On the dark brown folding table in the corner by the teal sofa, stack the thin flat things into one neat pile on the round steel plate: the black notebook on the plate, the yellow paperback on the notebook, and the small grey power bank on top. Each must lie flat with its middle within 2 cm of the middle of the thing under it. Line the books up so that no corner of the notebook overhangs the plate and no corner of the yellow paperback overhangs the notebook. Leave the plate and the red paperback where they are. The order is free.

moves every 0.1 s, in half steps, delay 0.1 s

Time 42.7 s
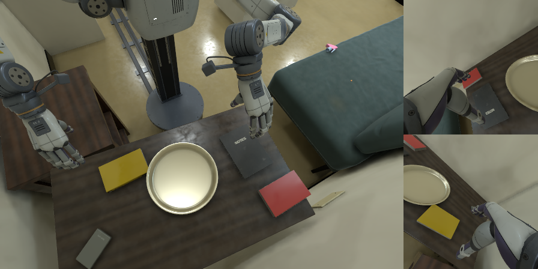C567 R407640300500600500546500411096t515488623i521606624m504606625r487607622l472604602e372534374 L535624316500600500454500589096t515512623i521394624m504394625r487393622l472396602e571609398

hold
Lt507496501i500497499m500499500
Lt537474501i501491496m500491499r500496499
Lt558443487i503475486m500478495r498487495l497496497
Lt551418467i505470479m500461483r496472485l494491493
Lt511411453i505470475m500464479r496469480l490484486
Lt486437463i503484485l491484485
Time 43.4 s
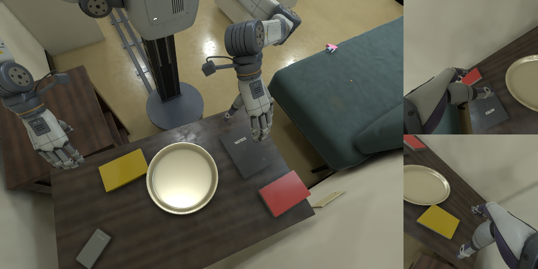C567 R407640300500600500546500411096t515488623i521606624m504606625r487607622l472604602e372534374 L535624316500600500454500589075t574461612i524373613m504370620r486379616l470394601e571609398

Li501492491m500491491r498489489l493487486
Lt486489495l497495493
Lt492495498i500497496
Rt507504501i500503499m500501500 Lr500499499l499498497
Rt537527501i501509496m500509499r500504499 Li501497496
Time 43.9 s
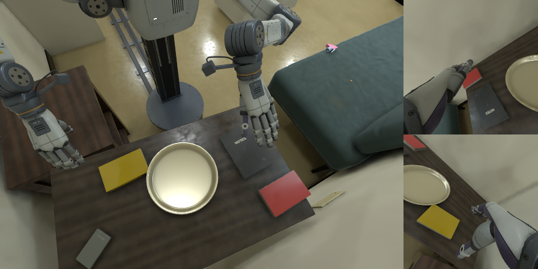C567 R407640300500600500546500411096t515488623i521606624m504606625r487607622l472604602e372534374 L535624316500600500454500589030t558398575i526360601m504347602r482356598l461380589e571609398

Rt558557487i503525486m500522495r499513495l497504497 Ll499497497
Rt551582467i505530479m500539482r497528485l494509493 Lt501500500
Rt511588453i505530475m500536479r495531480l490516486 Lt501500500
Rt486562463i503516485r496522484l491516485 Li500497496l500498497
Rt480533480i501508491m501509491r498512489l493513486 Ll500499498
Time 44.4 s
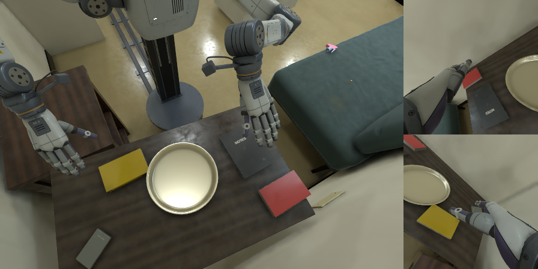C567 R407640300500600500546500411055t579569595i525635607m504644611r485633609l467611598e372534374 L535624316500600500454500589029t557397574i527359601m504347602r482355598l460377586e571609398

Rt487513492l497505493 Lt499500500l500500499
Rt493505498i500503497 Ll500501501
Rt495503499l499502497
R503500497499504496500
R508500494497508489500i500501499
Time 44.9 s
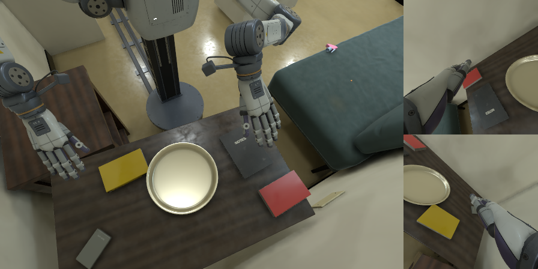C567 R407640299500600500546500411029t557604574i526642599m505653602r483645598l461620589e372534374 L535624316500600500454500589028t556396574i526359600m504347602r482355598l460377585e571609398

R512500489498512480500i500501499
R515498484495518474500
R517498478495526467500t501499500i500501498
R520498477496530459500
R521498473497536453500t500499500
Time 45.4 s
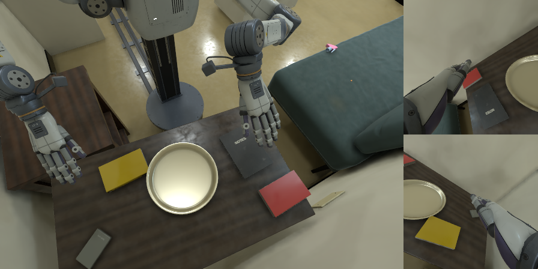C567 R411639296518598496533490406029t556604574i526643598m505653602r483645598l461620588e365539374 L535624316500600500454500589028t556396574i526359600m504347602r482355598l460378585e571609398

R518500468498540451500t500501500i500500499e442568499
R517502465501544448500i500500499e440578498
R515506465504548447500e440592497
R512512466507550448500i500501499e447598494
R516520469514550448500i501504495e455608490
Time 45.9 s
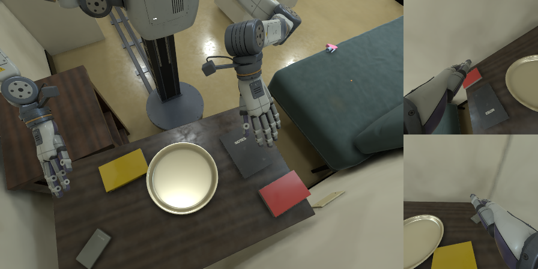C567 R417639287555582482491485402027t556604574i526639602m505653602r483645598l461620588e351557373 L535624316500600500454500589029t556396574i526359600m504347602r482355598l460378585e571609398

R522530475520550449500e465616485
R530538484525546453500e474620484
R540542491529540459500i500503496e485624481
R551540497531534466500
R562536502531526474500
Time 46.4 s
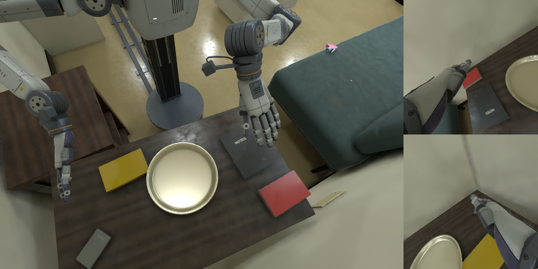C567 R424645281575558468451516415027t556604574i526640601m505653602r483645598l461621588e343587370 L535624316500600500454500589029t556396574i526359600m504347602r482355598l460378585e571609398

R570528509531518482500e528612464
R581520516531508488500e539604460
R591512525531500493500
R595506537533494495500
R595498544532488497500
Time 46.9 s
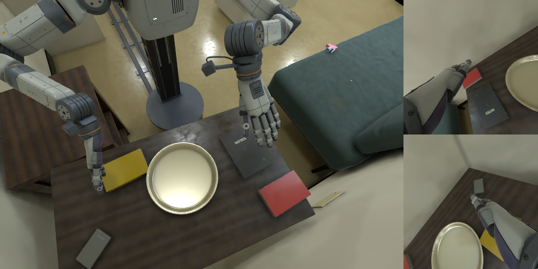C567 R446652286579556475445549432027t556604574i526640601m505653602r483645598l460621588e353619358 L535624316500600500454500589029t556396574i526359600m504347602r482355598l460378585e571609398

R592492549528482498500e563560458
R586486553525478499500e564554463
R577482555521476500500e562542467
R567480549518478501500e555530469
R553482545515480500500e550522473
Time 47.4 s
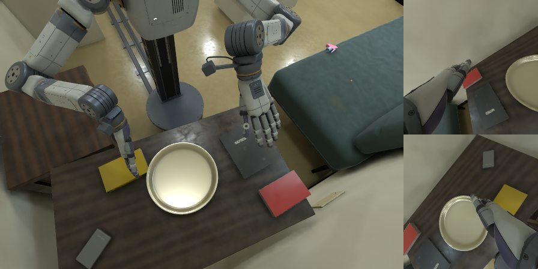C567 R466650299581558499455563437027t556604574i526640601m505653602r483645598l460621588e367630350 L535624316500600500454500589029t556396574i526359600m504347602r482355598l460378585e571608398

R543484538512482502500e540516479
R529486528508486502500e529510486
R518490518504490501500e519506491
R508496509
hold
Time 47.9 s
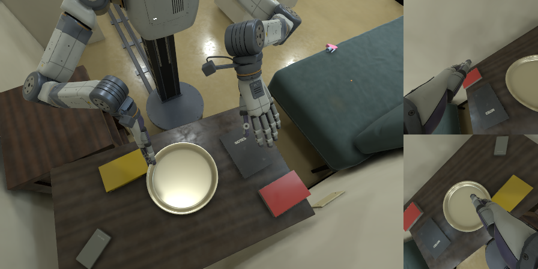C567 R476646309579559516462568437027t556604574i526640601m505653602r483645598l460621588e376633345 L535624316500600500454500589029t556396574i526359600m504347602r482355598l460378585e571609398

hold
R502502501
R508504500 L502504501501496502500
R520506502 L506510502502492507500
R536510505 L512520502505486512500
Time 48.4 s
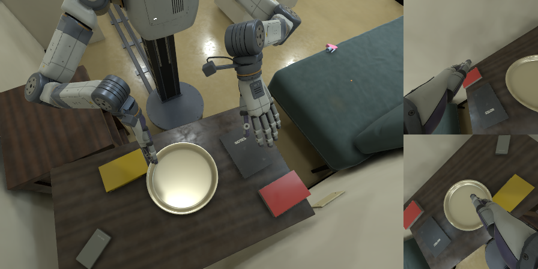C567 R478646309579559516463568437027t556604574i526640601m505653602r483645598l460621588e378634345 L535625316498600501451498587029t556396574i526359600m504347602r482355598l460378585e571609398

R551514505 L518528501507482517500
R561516506502500501500 L520534502506476521500
R563518507 L520534504506474523500
R564518509 L520536504505474525500
R562518508 L520534504503474524500
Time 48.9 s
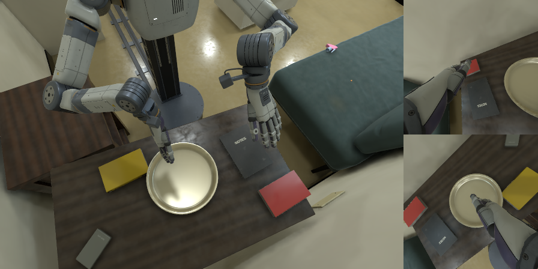C567 R491650311579559517463569437027t556604574i526640601m505653602r483645598l460621588e389638342 L539632317481598504438485577029t556396574i526359600m504347602r482355598l460378585e571614400

R563516507 L519536506504472522500
R563518507 L519536506502472521500
R565518507 L519536506501472523500
R565518507 L519536506499472523500
R564518509 L519536506499470523500
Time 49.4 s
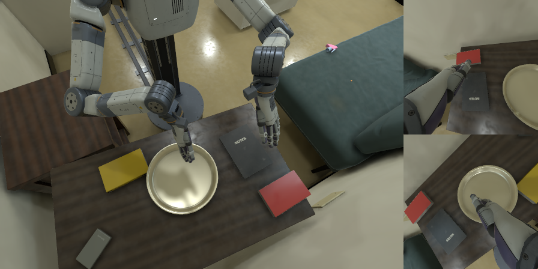C567 R507654313579559517463569437027t556604574i526640601m505653602r483645598l460621588e404642340 L543641318461592498426470559029t556396574i526359600m504347602r482355598l460378585e573622404

R562518508e551504497 L519536506499470523500
R564518509e553502497 L519536506497470522500
R563516507e554502500 L519536508496470522500
R565518507e555504504 L519534508496470522500
R563518507e555502506 L519536508496468522500
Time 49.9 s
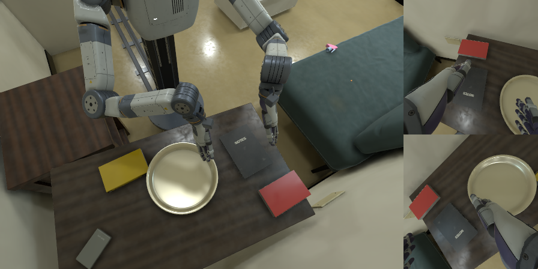C567 R524659315579559517463569437027t556604574i526640601m505653602r483645598l460621588e418644339 L547650319446582483420455539029t556396574i526359600m504347602r482355598l460378585e574632410

R565518507e556500507 L519538508496468522500
R562518508 L517538507494468521500
R564518509 L516536509494468521500e505534537
R562518508 L516536509494468521500
R556520507 L516536509492468520500
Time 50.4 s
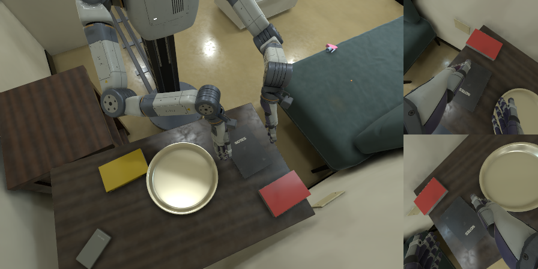C567 R540664317579559517463569437027t556604574i526640601m505653602r483645598l460621588e433644341 L551659320439570463421441519029t556396574i526359600m504347602r482355598l460378585e574641419

R547524504 L516540509492468519500
R530530503 L513544506493472515500
R516534503 L507548504495480511500
R506530502 L504542501496490505500
R500520500 L502532501
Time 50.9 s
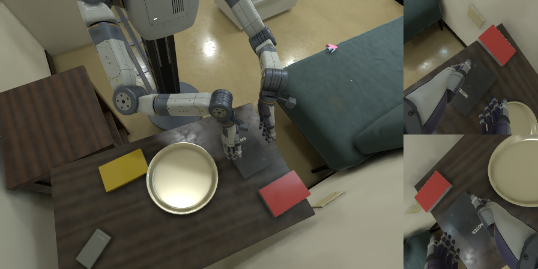C567 R549671319579559517463569438027t556604574i526640601m505653602r483645598l460621588e442644345 L555670321441559445427432505029t556396574i526359600m504347602r482355598l460378585e573650427

R501508498 L500516500500498500500
hold
R500500500
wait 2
R498502499 L500504500
R498508499 L498508499
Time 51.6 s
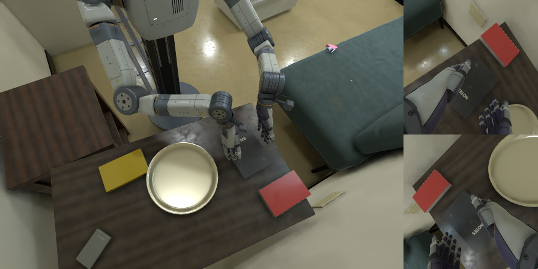C567 R549673319579559517463569437027t556604574i526640601m505653602r483645598l460621588e442645345 L555673321441559444427432505029t556396574i526358600m504347602r482355598l460378585e572652429

R499512498 L499512498
R499512498 L499512498
R499512498 L499512498i500499499
R498512499 L498512499
R500512500 L500512500
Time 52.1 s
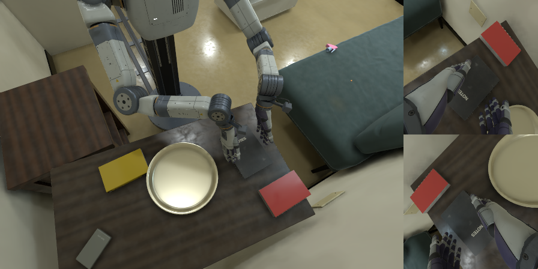C567 R549676318579559517463569437027t556604574i526640601m505653602r483645598l460621588e442646346 L554675321441559444427432505029t556396574i527358599m504347602r482355598l460378585e571653429

R500512500 L500512500i500499498
R500512500e496498499 L500512500
R500512500 L500512500
R500512500 L500512500i500500499
R500512500 L500512500
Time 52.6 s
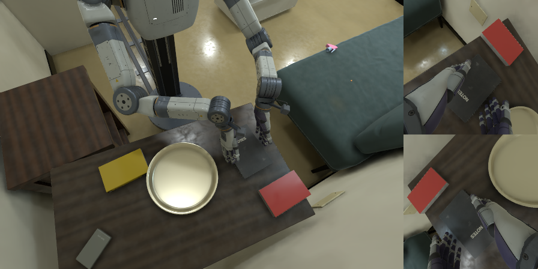C567 R549679318579559517463569437027t556604574i526640601m505653602r483645598l460621588e441647346 L554679321441559444427432505028t556396574i526360601m504347602r482355598l460378585e570653430

R500512500 L500512500i500499499
R500500500r500499500 L500498500i501496495
Rr499499500
Rr498501499
Rr499501499 Li500497496
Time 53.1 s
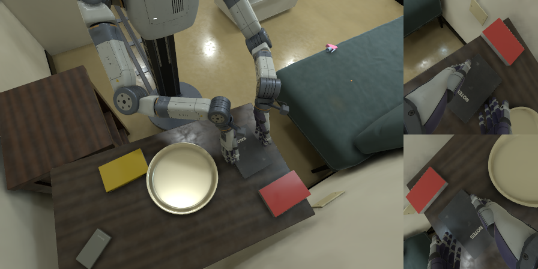C567 R549680318579559517462568437027t556604574i526640601m505653602r483644598l460621588e441647347 L554679321442559444427432504028t556396574i527360601m504347602r483356598l460378585e570654430

hold
hold
R504500501501498498500 L499500498
R508500502 L495500496
R515500507 L488500492
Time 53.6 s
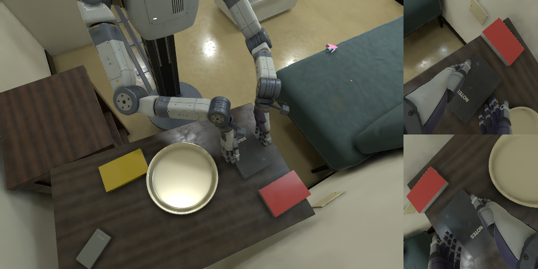C567 R549679318579558518463569437027t556604574i526640601m505653602r482645597l460621588e441647347 L554679321441559444427432505028t556396574i526359601m504347602r483356598l460378585e570654430

R520500510r500499501 L482502490
R522500511 L480502490
R520498510m500499502r500499502 L482498490
R517490507m500499502r500498503 L485492493m501502502
R513480506501498496500m500496506r500496505 L487480494m501503504
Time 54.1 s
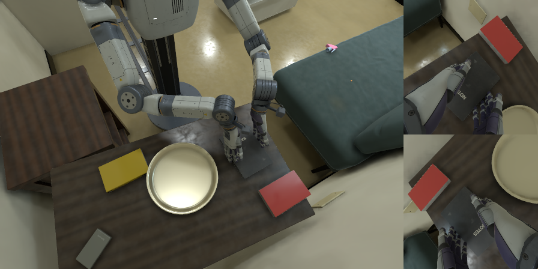C567 R553679320579559517462568437030t556604574i526640601m504658597r482649592l460621588e445646348 L551679319442560444426432503030t556396574i526359601m503343598r482352593l460378585e568654427

R508460507m500496506 L489460495
R503444505r501495507 L485446495497502503500
R488444498501502496500m501495506r501494507 L472446489497506503500m502505507
R471454491501506496500m501495507r502492510e474490484 L453456482497510503500m502507509r500505507
R447472482501512496500m502495506r502491510e453502484 L430472470497516503500m502509510r500506508
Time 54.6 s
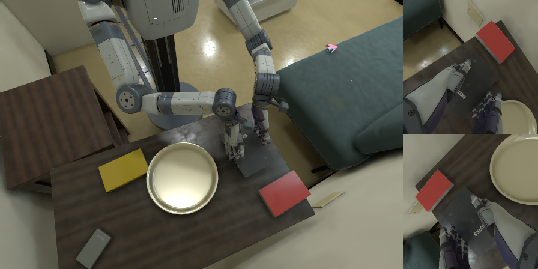C567 R551670319579559516461568438029t556604574i526640601m503657598r481648594l460621588e445644346 L549670318442560445426433504031t556396574i526359601m503342596r482351592l460378585e569652424

R428486474501516496500m502494507r502493508e437512487 L409486462497522503500m502510511
R417498471501520496500m502494506r502491509e429518493 L396496458499524504500r501508509
R416498468502520494500e426514494 L394496457499524504500m503509510r501508509
R416498468502520494500m501492508r502491510 L391498459496524505500r501508509
R416496466502518494500r502492509 L391498459496524505500r501510511
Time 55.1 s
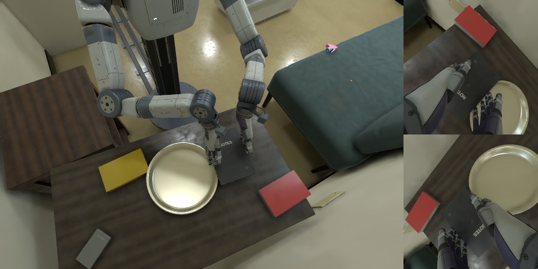C567 R527668308580560500450568446029t556604574i526640601m504656599r482647594l460621588e425646342 L526668308433560457428433518030t556396574i526359601m504344599r482352594l460378585e559648410

R418498467500518494500m501493507 L393500459498524506500m502509510e448484451
R418498467500520494500m501493508r502490510 L391498459498526506500m502510511r501511512e446480450
R418498467500520494500m501492508r502490511 L391498459496526505500m502510511e442478451
R418498467502520494500m501494507 L387498459496526505500m502511511r500511511e444470450
R421498465500518494500m501492509 L388498462498524506500r500511511e457452449
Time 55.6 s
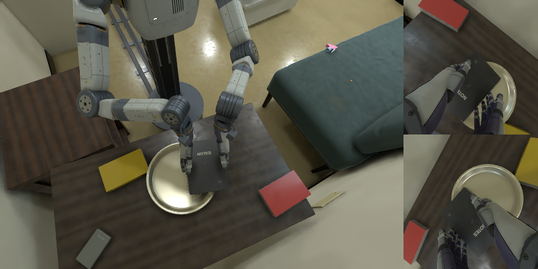C567 R506668299579560486441567455029t556604574i526640601m505655599r482647594l460621588e411647342 L505668299427561469432433530029t556396574i526359600m504345600r483354596l460378585e549644400

R424500467500518494500r502489512 L392500463498522506500m502511511e461442449
R441506474500514494500m501491510r502488513 L411506469498518508500e464450460
R462514482500510494500m500491511r502487514 L431512479498516508500e467466471
R486514492m500490511r501486514l500502497 L455514490e480482483
R503512497m500489512r501486514 L470510497e488492490
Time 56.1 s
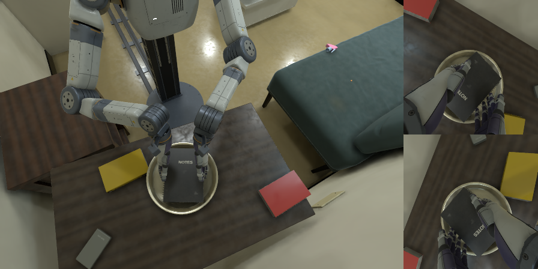C567 R488671291575561475435567465029t556604574i526640601m505655599r482647595l460621587e397647345 L487671291423561480437433540029t556396574i526359600m504346601r482355597l460378585e540632389

Rm501488512 Lm502510511
Rr502486513 L479498502
Rm501489511 Lr501511510
R516496503r502487513 Lm502510510
Lm502511511r501511511
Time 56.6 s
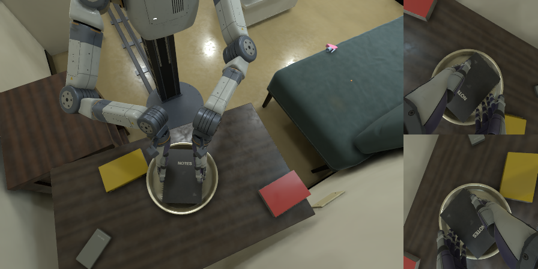C567 R487672291575561475434567465028t556604574i526641601m504653602r482644598l461621588e396647345 L487672291423561480437434540029t556396574i526359600m504346601r482355597l460378585e539631388

Lr501511511
Lm502510510
R516496503r503488511
R514498502 L476498503r501511511
R514502502 L474502503e495496494
R515504500 L475506501e497492495
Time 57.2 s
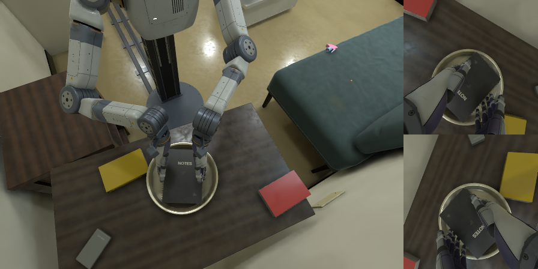C567 R487673291575561475434566465027t556604574i526641601m504653602r482644598l461621588e396647345 L487673291424561480436434540029t556396574i526359600m504346601r482355597l460378585e540630388

R515506500m501491510 L477506501r501512512e499496498
R516506503 L478506504m502511510e497500497
R516504503 L478504504e497500497
R516502503m500489511r502488511 L479504502m502511510e497496497
R516502503m500488511 Lm502511511e496500499
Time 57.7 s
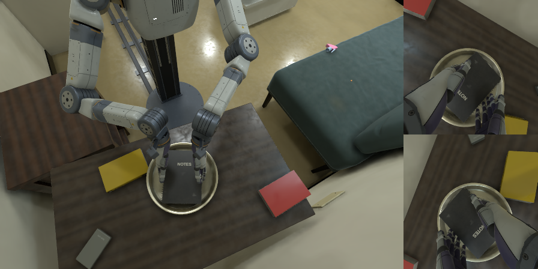C567 R486674290575561474434566465028t556604574i526641601m505653602r483645598l461621588e395648346 L486674291424561479436434540029t556396574i526359600m505347602r483355597l460378585e540628387

Lm502512511
Rm500490509r501489510 Lm501511511r500511511
Rm499492508
Rm499492507 Lm501512511
Rr500489510 Lm501511511
Rm498492508
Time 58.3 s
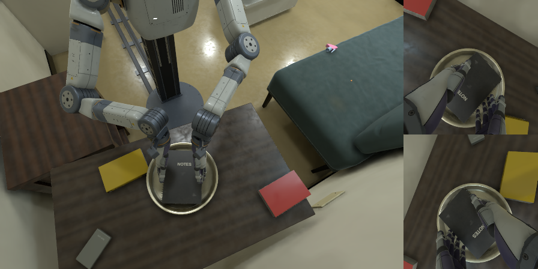C567 R486675290575561474434566465027t556604574i526641601m505653603r483644598l461621588e395648346 L486675291424562479436434540028t556396574i526359600m505347602r483356598l460378585e541627387

R514500502r500489511 L479502502r500510510e499498498
Rm498491509 L480502502m501510510e502494499
R510502503m498492508 L485502502r500510509e504494499
Rr500490510 L487502502e503496497
R508502502 L489502501m501509509e504496499
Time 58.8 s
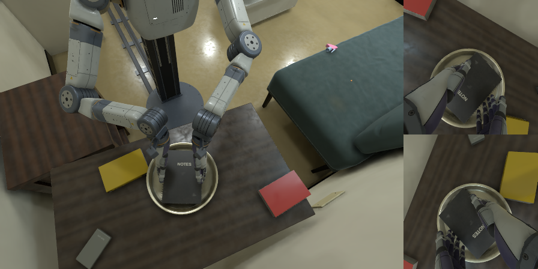C567 R486675291575561474434566464027t556604574i526641601m505652603r483643599l461621588e395648346 L487675291424561479436434540028t556396574i526359600m505348604r483357599l460378585e542625387

R508502502m498494507 L489502501m501508508e504498501
R506502502m498494506r500492508 L491502502m501507507e502498499
R506502502m499495505 L493502502r499506506e506498502
R504502501m499494505 L496502501m501506506r499505505e504496499
R502502501m498496504 L496502501r499504504e504494499
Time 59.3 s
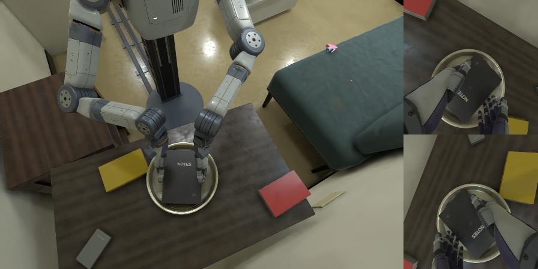C567 R485675291576560475435567464026t556604574i526641601m505651605r483642601l461621587e393648347 L488674291423561480437434541027t556396574i526359600m505350606r483359601l460378585e544623386

R501502502m498497503 L498502499m500505505e504494499
R501502502r500496504 L500504500
R499502502m499499501r499496503 L502502501m500504504r500503502
R498500501r499497502 L504500501
R496494501m499500500r499498501 L504494501m500502501r500499500
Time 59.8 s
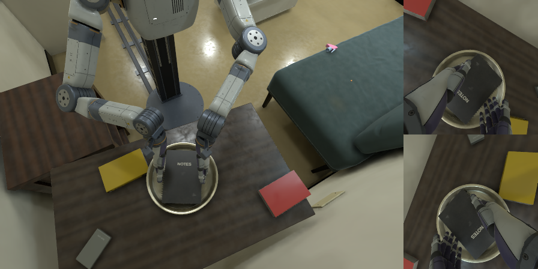C567 R484674291577559475436568464026t556604574i526641600m503649606r483640603l461622587e392648347 L489674291422559480438433541026t556396574i526359600m505353609r482362604l460378585e545621386

R496476501m501503497r500498502 L502476501m501500500r500497497
R498456501m501504496r500499501 L502456501m500499499r500495496
R498450501 L502450501i500500499m500498498r500495495e512466493
R500460500m501502498r500505495 L502458499m499495494
R501476498r500506494l499502497 L502476499i500500499m500495494r500499498
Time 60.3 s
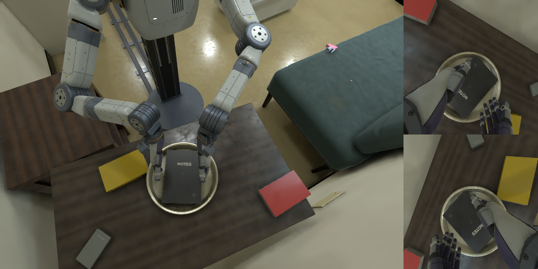C567 R483665291578558475437569464028t556604574i526641600m504653603r482640603l461622587e391645345 L490665291421558480439432541026t556396574i526361602m505351606r482356598l460378585e548616386

Li501496495m500496496
hold
Rr500501499
hold
Li500497496 B500500496
B500500486
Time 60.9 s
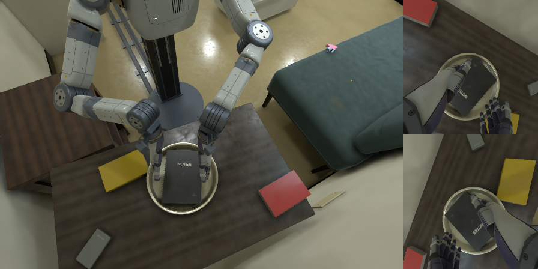C567 R483664291578558475437569464028t556604574i526641600m505654602r482645597l460621587e392645345 L490664291421558481440432541029t556396574i527360601m505347602r482355597l460378585e548615386

B500500471
B500500456
L496500501 B500500444
B500500434
B500500429
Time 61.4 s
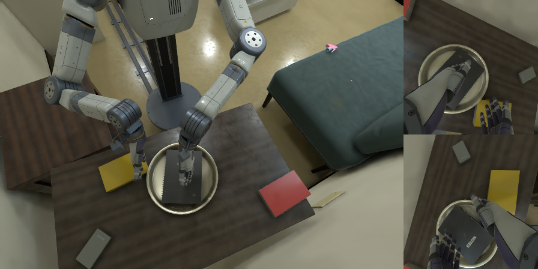C567 R464664289574558466433569472028t556604574i526641600m505654602r482645597l460621587e379645354 L470664288419558490445432548029t556396574i526359601m505347602r482355597l460378585e540615376

B500500427
B500500430
B500500435
B500500443
B500500455
